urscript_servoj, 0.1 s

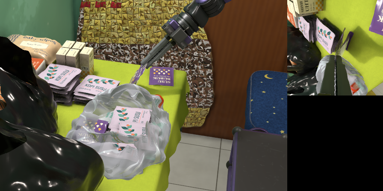R joints 66 64 55 113 -164 -2 20, 582 -60 99, 62 45 -64, -70 -5 -71, 2. Torso joints 74. Camera 382 1040 724, 15 -82 -55, -98 -21 3
servoj([1.1467, 1.1160, 0.9623, 1.9708, -2.8654, -0.0403, 0.3444])
rq_move(249)
set_torso([0.074])

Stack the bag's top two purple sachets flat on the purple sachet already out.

servoj([1.1452, 1.1758, 0.9443, 1.9465, -2.8811, -0.0664, 0.2857])
rq_move(242)
